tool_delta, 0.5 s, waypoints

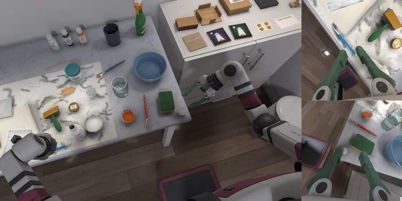R 157 774 352, -67 70 -24, -38 -4 92, 44. L -407 791 156, -21 96 19, 2 -19 98, 26. Camera 868, -1 91 41, 100 1 0

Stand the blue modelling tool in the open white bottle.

R500500500 L488511500530504460500
